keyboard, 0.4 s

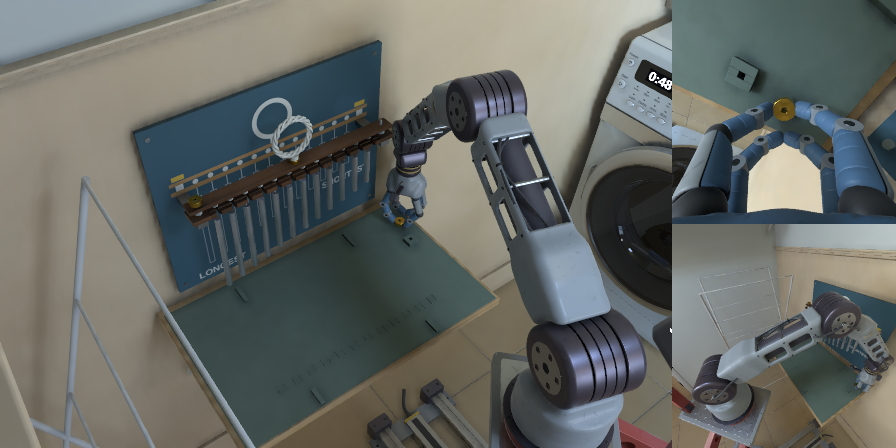R 158 1140 1154, -2 100 -1, -91 -1 43, 19, tips 18 -17 146, 18 18 146, -18 6 142, -18 -7 143. Base. Camera 1165, -1 71 70, 100 1 0

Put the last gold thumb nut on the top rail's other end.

> d26 r76 s13 q21 x16 thumb 0 3 -1 index 0 -2 -1 middle 0 -2 -1 ring 0 1 -1
